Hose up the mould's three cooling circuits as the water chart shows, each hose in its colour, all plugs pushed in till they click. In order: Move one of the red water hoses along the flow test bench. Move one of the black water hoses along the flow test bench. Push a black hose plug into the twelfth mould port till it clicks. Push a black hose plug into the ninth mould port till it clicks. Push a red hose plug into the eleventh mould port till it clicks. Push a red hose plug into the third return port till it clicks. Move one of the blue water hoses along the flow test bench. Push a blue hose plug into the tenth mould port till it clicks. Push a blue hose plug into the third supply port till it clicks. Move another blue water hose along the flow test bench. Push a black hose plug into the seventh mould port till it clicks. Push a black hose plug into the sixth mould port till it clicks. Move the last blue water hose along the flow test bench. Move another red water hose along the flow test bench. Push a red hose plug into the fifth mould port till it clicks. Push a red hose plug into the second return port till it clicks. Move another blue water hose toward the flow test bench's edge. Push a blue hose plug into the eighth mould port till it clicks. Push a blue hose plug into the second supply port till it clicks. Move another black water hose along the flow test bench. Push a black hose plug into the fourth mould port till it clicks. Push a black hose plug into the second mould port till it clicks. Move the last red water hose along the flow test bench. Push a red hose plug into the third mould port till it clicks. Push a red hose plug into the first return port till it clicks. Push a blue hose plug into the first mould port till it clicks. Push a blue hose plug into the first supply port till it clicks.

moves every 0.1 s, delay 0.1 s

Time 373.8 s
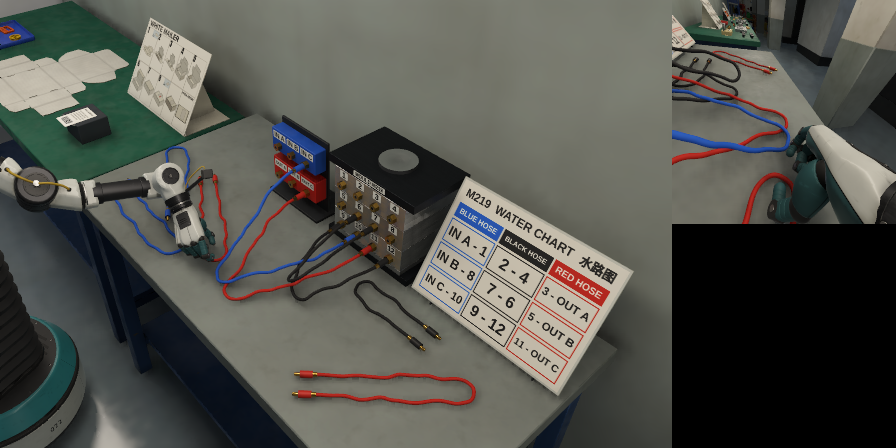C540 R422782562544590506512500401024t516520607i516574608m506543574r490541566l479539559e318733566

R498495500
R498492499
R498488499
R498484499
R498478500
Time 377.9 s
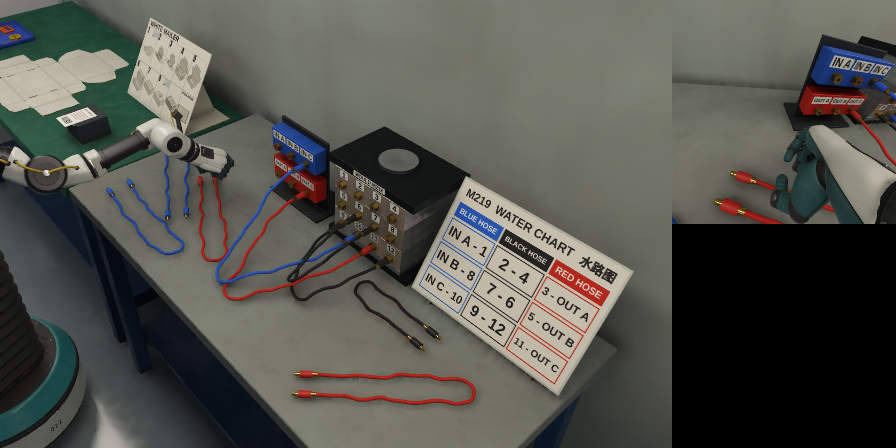C540 R414772639493593537598500519009t517530606i518565608m506543574r490540566l479539559e319733582

R494510509
R496507504500499500500
R497503502
hold
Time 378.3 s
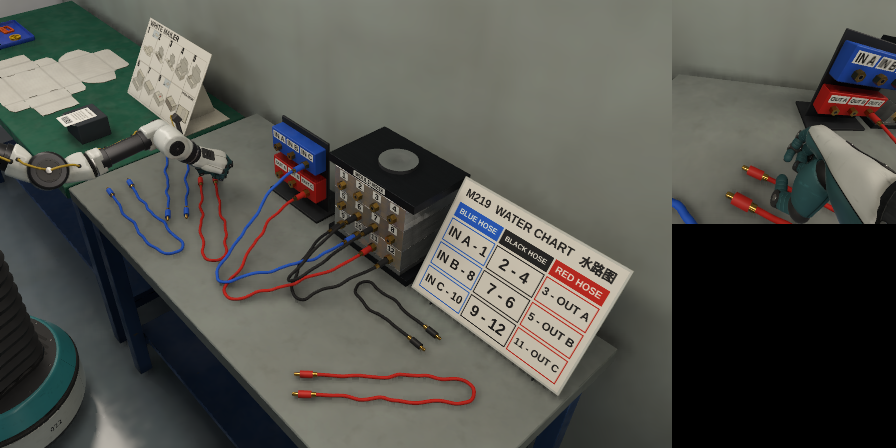C540 R412776642491593536597500523009t517530606i518565608m506543574r490540566l479539559e318733585

hold
R498498499
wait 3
R496510506
R494522512
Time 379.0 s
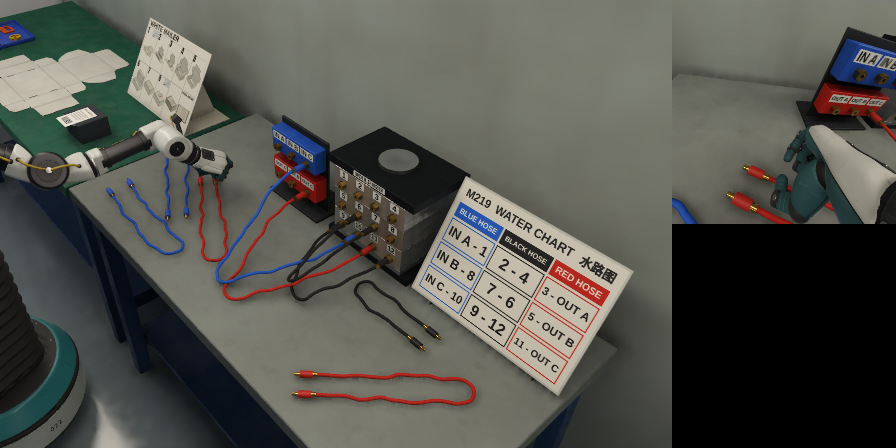C540 R412778643492593536597500523009t517530606i518565608m506543574r490540566l479539559e318734586

R494528514
R496525511
R496519506
R497512501
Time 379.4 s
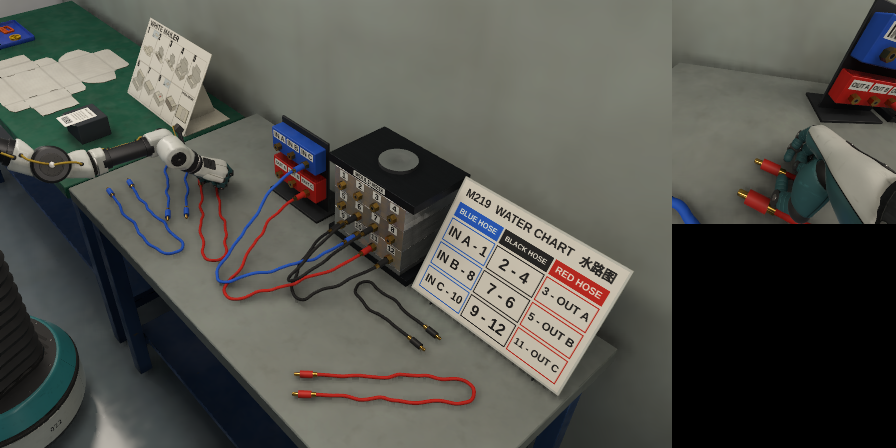C540 R411789648491593536597500523009t517530606i518565608m506543574r490540566l479539559e316733595

R497505499
hold
hold
hold
